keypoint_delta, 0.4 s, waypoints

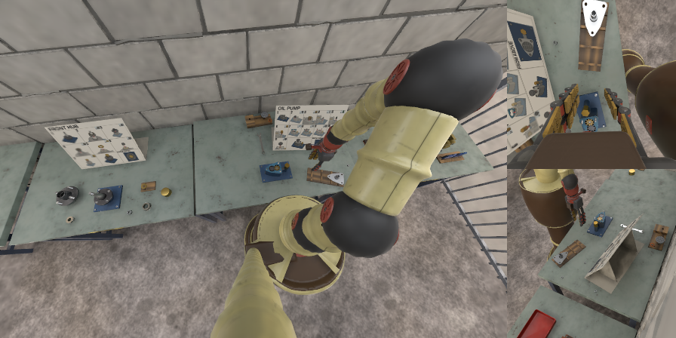R 324 825 372, -1 100 2, -5 2 -100, 55. Base. Camera 1027, 0 93 38, 100 0 0

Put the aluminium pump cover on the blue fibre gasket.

R642587487503502470496499522 B500500500
